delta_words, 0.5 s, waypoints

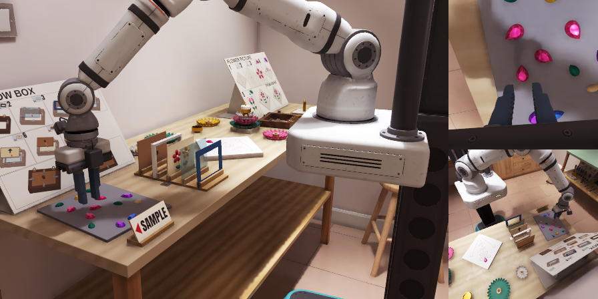R -303 379 846, 1 100 0, 59 -1 81, 23. Base. Camera 1200, 0 31 95, 100 0 0

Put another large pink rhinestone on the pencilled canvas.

R right 1 down 43 near 1 tipaway 0
